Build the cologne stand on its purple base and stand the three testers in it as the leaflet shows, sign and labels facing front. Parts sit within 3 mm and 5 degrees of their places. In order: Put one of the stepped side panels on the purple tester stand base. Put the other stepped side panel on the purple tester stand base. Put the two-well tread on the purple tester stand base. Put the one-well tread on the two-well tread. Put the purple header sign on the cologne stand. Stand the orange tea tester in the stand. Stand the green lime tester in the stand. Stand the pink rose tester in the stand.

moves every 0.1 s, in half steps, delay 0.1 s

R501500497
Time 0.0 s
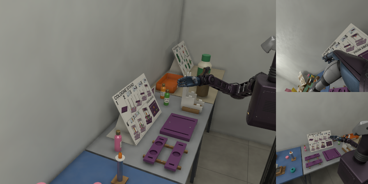C525 R575622560463486408407507537080t513490603i518589604m503590605r489590602l476588586e672656607

hold
Ri501500500r500491501l500498501
Rm501500500r500464495l502480506
Ri502500500m502500500r502446473l505455497
Rr502455456l506448474
Rl504465460
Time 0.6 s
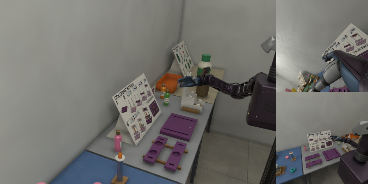C525 R575622560463486408407507537080t513490603i519589604m504590605r489555597l478568591e672656607

hold
Rl500499486
Rr500500498l501500498
R498496497r500500498l500500498
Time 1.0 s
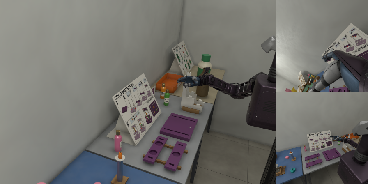C525 R575622560463486408407507537080t513489603i520589604m505590605r491533559l482532552e672656607

R498486497e500488500
R499476498r500500498e500476500
R501464497e503464501
R501454497e501458502
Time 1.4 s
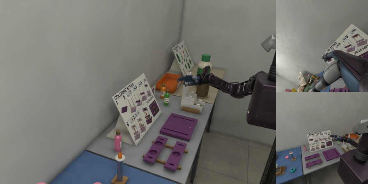C525 R574619560463486408407507536080t513489603i520589604m505590605r491533557l482532551e671651607

R500444496r500500499e498450504
R500448496e499452503
R501456497e500456500
R499458498r500501499e502458499
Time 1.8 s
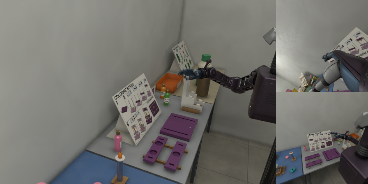C525 R574609560463486408407507536080t513489603i520589604m505590605r491533556l482532550e671642608

R499456498e502456499
R500454496e502454499
R500454496e503454501
R501454497e501454502
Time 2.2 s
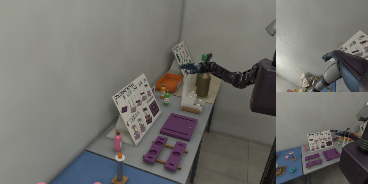C525 R574601560463486408407507537080t513489603i520589604m505590605r491534555l482532550e671635607

R499458498e503458501
R499458498e502458499
R500456496e500456500
R500454496e501456502
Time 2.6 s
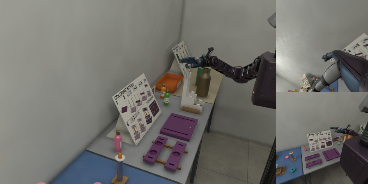C525 R574591561463486408407507537080t513489603i520589604m505590605r491534555l482532550e671624607

R501456497e503456501
R501458497e502458499
R501458497e502458499
R500458496e502458499
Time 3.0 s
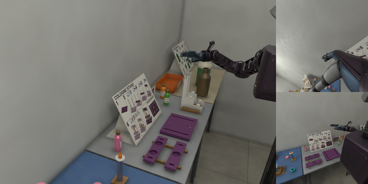C525 R575582560463486408407507537080t513489603i520589604m505590605r491534555l482532550e671615607

R498462497e503458498
R498472497e505464497
R501486497
R501494497
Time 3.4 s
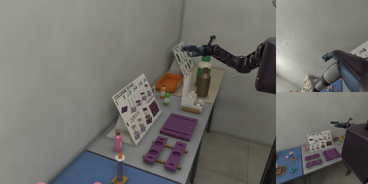C525 R574576560463486408407507537080t513489603i520589604m505590605r491534555l482532550e671609607

hold
hold
hold
hold
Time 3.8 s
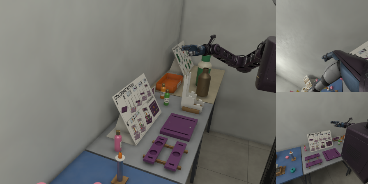C525 R574575560463486408407507537080t513489603i520589604m505590605r491534555l482532550e671608607

B499496500
B496487498
B492475496
B489463495
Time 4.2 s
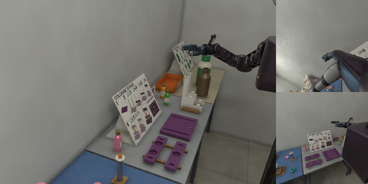C525 R577575564462486408407507537080t513489603i520589604m505590605r491534555l482532550e676608612

B487455495
B485450494
B485449493
B486452494
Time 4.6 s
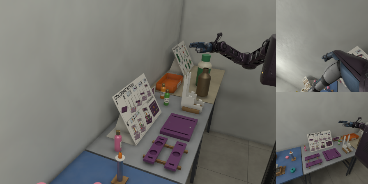C525 R593575585461486409408507539080t513489603i520589604m505590605r491534555l482532550e691608628

B488458495
B490467496
B493478497
hold
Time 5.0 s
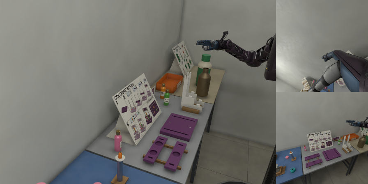C525 R604575597460486410409507540080t513489603i520589604m505590605r491534555l482532550e701608639

hold
hold
hold
hold
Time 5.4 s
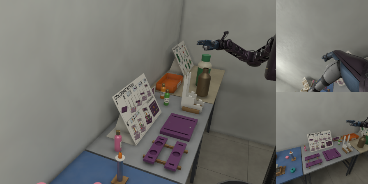C525 R603575596460486410409507540080t513489603i520589604m505590605r491534555l482532550e702608640

hold
hold
hold
hold
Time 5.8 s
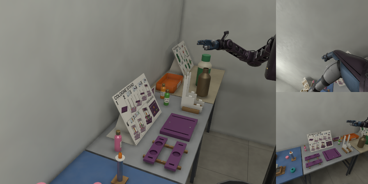C525 R604575597459486410409507540080t513489603i520589604m505590605r491534555l482532550e703608640

hold
hold
R502504499504498502500t500505501i500493501m500494500
R502510499510496506500t500512501i500485501m500488500
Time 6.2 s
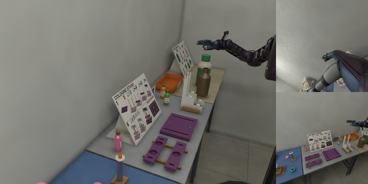C525 R604575597460486409408506540080t513490603i520587605m505589605r491534555l482532550e703608640

R501520502518494508500t500511501m500488500
R503526505525492511500t500513500i500489500m500488500
R504532507530490513500t500512500i500489500m500488500
R507534508532490516500t500512500i500488500m500488500
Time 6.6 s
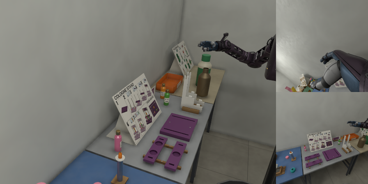C525 R605581599465498406406494535054t513505604i520571605m505573605r491534555l482532550e703611638

R507538508535490517500t500513500i500488500m500488500
R507538508536488519500t500511500i500495500m500490500
R505538509537488516500t500503500i500495500m500495500
R505538509535488517500t500503500i500498500m500496500
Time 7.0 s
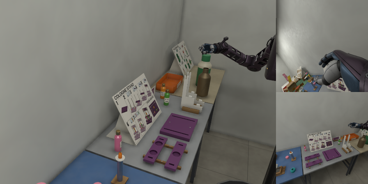C525 R607589601472518406406475523030t513518605i520561606m505560605r491534555l482532550e701616635

R507538508535488517500t500503499i500497499m500498499
R506538506535488517500t501517496i499491498m500491497r500500498l501501498
R506536506535490517500t500506499i500497499m500497499r500499500l501500499
R506536506537490516500t501514496i499493498m500493498r500500498l500501498
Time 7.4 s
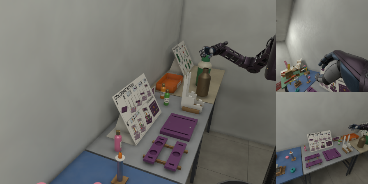C525 R608598603476537410409460508013t513528603i519554604m505554603r491534554l482533549e700618633

R507538508537488516500t499492502i501505501m500504502r500500501l500500501
R508540507535488517500
R508542507534488515500
R507542505534490515500
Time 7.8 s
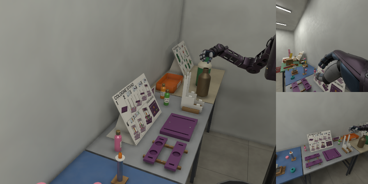C525 R610607605477556420414450490023t512522604i520558605m505558605r492534555l482533550e700618633

R506542506535490517500m500501500
R506544506535488517500
R507548508535488517500
R507552508535490517500
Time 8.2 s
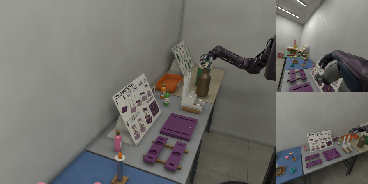C525 R611616607475571434422445470026t512520604i520558605m505559605r492534555l482533550e700619632

R507558508535490517500
R507564508535490517500
R505578509535490517500
R503586510535492517500
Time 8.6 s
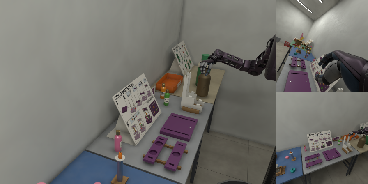C525 R612628610471581449430446454026t512520604i520558605m505559605r492534555l482533550e702620631

R503584510537492516500
R502572508537492516500
R504556502538492515500
R503542498537492513500
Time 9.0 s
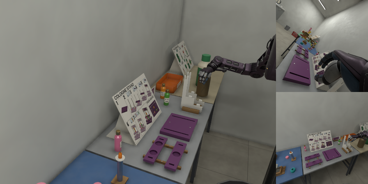C525 R613646613463588471440453435026t512520604i520558605m505559605r492534555l482533550e704624627

R503530498537492513500
R503524498536490511500
R502520496538490510500
R504518495538492510500
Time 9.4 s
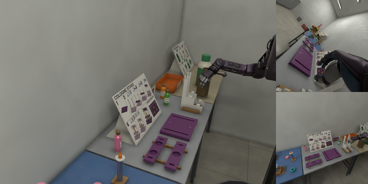C525 R613651613457590489447465422026t512520604i520558605m505559605r492534555l482533550e706624626

R504512495538492510500
R503510494538490510500
R501512495538490510500
R498516497537490509500
